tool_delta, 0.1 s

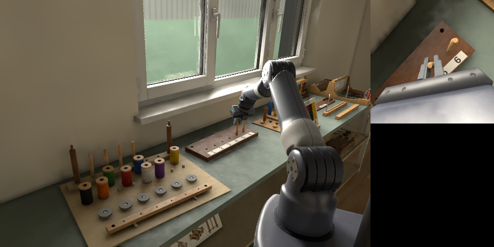R 282 549 1348, -12 86 50, 97 0 23, 12. Base. Camera 649, 0 38 92, 100 -1 0

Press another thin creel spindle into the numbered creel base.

R501500498500499500488 B500500500
